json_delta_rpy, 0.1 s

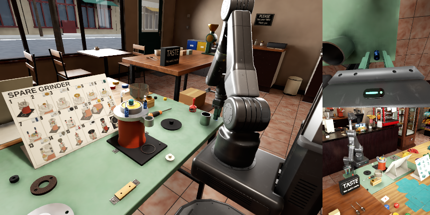R 270 -344 25, 0 0 -100, 1 -100 0, 36. Base. Camera -53 606 515, 56 -71 -43, -77 -64 5

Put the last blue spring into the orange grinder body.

{"arm": {"grip": 0.02}}
